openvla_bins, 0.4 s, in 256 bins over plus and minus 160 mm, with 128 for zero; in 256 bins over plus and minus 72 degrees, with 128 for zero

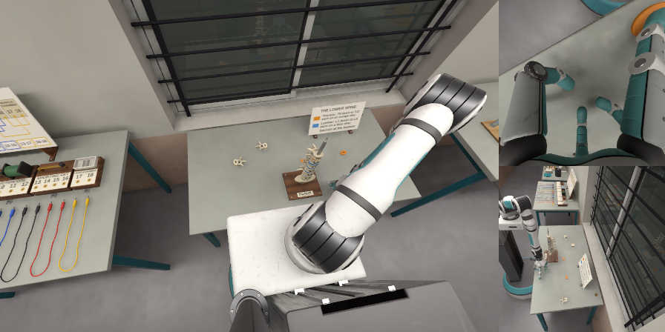R 453 133 1026, 8 40 91, -34 -85 40, 46, tips 0 -31 132, 111 -36 131, 18 25 132, -18 25 133, -112 -36 130. Base. Camera 982, 0 -48 -88

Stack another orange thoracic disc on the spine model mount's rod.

125 120 109 127 125 123 74 128 128 128 126 129 130 128 128 128 128 128 128 128 128 128 128 128 128
